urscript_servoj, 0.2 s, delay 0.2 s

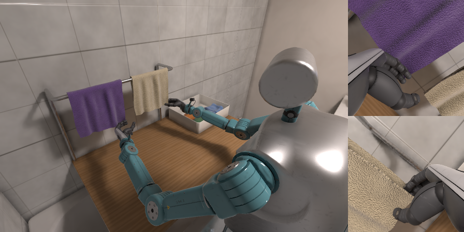R joints 52 6 -21 59 35 -9 79, 764 -99 254, 58 81 7, 82 -57 -5, 26, tips 15 25 124, 21 66 125, 4 67 125. L joints 45 21 -19 70 86 -17 39, 724 197 248, 50 -86 8, -87 -50 4, 34, tips 15 -22 124, 21 -71 125, 4 -71 125. Torso joints 305. Base. Camera -27 539 762, 64 -57 -51, -67 -74 -1
servoj([0.9033, 0.1028, -0.3748, 1.0355, 0.6190, -0.1531, 1.3773]) # right
rq_move(185) # right
set_thumb([0.015, 0.025, 0.124]) # right
set_index([0.021, 0.066, 0.125]) # right
set_middle([0.004, 0.067, 0.125]) # right
servoj([0.7786, 0.3729, -0.3279, 1.2156, 1.4998, -0.2901, 0.6793]) # left
rq_move(164) # left
set_thumb([0.015, -0.022, 0.124]) # left
set_index([0.021, -0.071, 0.125]) # left
set_middle([0.004, -0.071, 0.125]) # left
set_torso([0.305])
set_base([0.000, 0.000, 0.0000])

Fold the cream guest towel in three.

servoj([0.9236, 0.1178, -0.4051, 1.0058, 0.6478, -0.1319, 1.3809]) # right
rq_move(214) # right
set_thumb([0.015, 0.030, 0.124]) # right
set_index([0.021, 0.059, 0.125]) # right
set_middle([0.004, 0.060, 0.125]) # right
rq_move(163) # left
set_base([0.000, 0.000, 0.0001])
